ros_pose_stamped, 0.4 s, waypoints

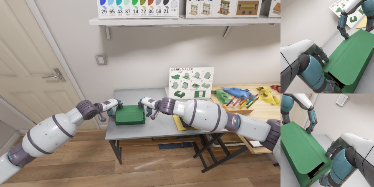R 627 -72 911, 19 17 -97, 82 51 25, 62, tips 21 16 153, 30 99 155, 6 99 155. L 632 132 909, 18 -17 -97, -81 54 -25, 61, tips 21 -20 153, 30 -104 155, 6 -98 155. Base. Camera 148 -6 1524, 74 -6 -67, -8 -100 0
right_pose: {position: {x: 0.6266, y: -0.0717, z: 0.9115}, orientation: {x: 0.479, y: 0.868, z: 0.121, w: 0.043}}
right_gripper: {position: 0.0624}
right_thumb: {thumb_x: 0.0213, thumb_y: 0.0165, thumb_z: 0.1531}
right_index: {index_x: 0.0300, index_y: 0.0993, index_z: 0.1546}
right_middle: {middle_x: 0.0055, middle_y: 0.0993, middle_z: 0.1547}
left_pose: {position: {x: 0.6317, y: 0.1318, z: 0.9092}, orientation: {x: -0.465, y: 0.876, z: -0.119, w: 0.040}}
left_gripper: {position: 0.0607}
left_thumb: {thumb_x: 0.0211, thumb_y: -0.0200, thumb_z: 0.1534}
left_index: {index_x: 0.0301, index_y: -0.1041, index_z: 0.1548}
left_middle: {middle_x: 0.0059, middle_y: -0.0981, middle_z: 0.1548}
base: {forward: 0.0000, left: 0.0000, turn_left: 0.000}

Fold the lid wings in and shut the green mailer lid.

right_pose: {position: {x: 0.6371, y: -0.0702, z: 0.9233}, orientation: {x: 0.484, y: 0.868, z: 0.111, w: 0.032}}
right_gripper: {position: 0.0623}
right_thumb: {thumb_x: 0.0215, thumb_y: 0.0174, thumb_z: 0.1531}
right_index: {index_x: 0.0299, index_y: 0.0984, index_z: 0.1547}
right_middle: {middle_x: 0.0056, middle_y: 0.0998, middle_z: 0.1546}
left_pose: {position: {x: 0.6513, y: 0.1412, z: 0.9298}, orientation: {x: -0.466, y: 0.878, z: -0.107, w: 0.010}}
left_gripper: {position: 0.0614}
left_thumb: {thumb_x: 0.0211, thumb_y: -0.0170, thumb_z: 0.1534}
left_index: {index_x: 0.0301, index_y: -0.0991, index_z: 0.1548}
left_middle: {middle_x: 0.0059, middle_y: -0.0991, middle_z: 0.1548}
